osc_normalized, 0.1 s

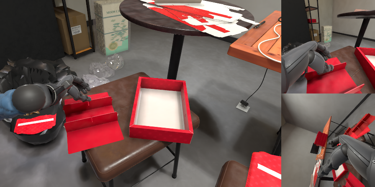R 532 135 930, 24 96 14, 94 -19 -28, 96, tips 17 -13 122, 29 106 124, 6 107 125, -18 107 121. L 456 557 551, 44 49 -76, 58 -80 -19, 25, tips 17 -26 124, 25 -67 124, 6 -68 125, -15 -69 121. Camera 768 115 975, -19 75 -63, 96 28 4

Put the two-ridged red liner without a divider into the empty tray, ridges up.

[0.000, 0.000, 0.000, 0.000, 0.000, 0.000, -1.00, 0.000, 0.000, 0.000, 0.000, 0.000, 0.000, 0.000, 0.000, 0.000, 0.000, 0.000, 0.000, -0.001, 0.002, -0.059, 0.000, 0.000, 0.000, 0.68, 0.000, -0.006, 0.000, 0.000, 0.009, 0.000, 0.000, 0.008, 0.000, 0.000, 0.008, 0.000]
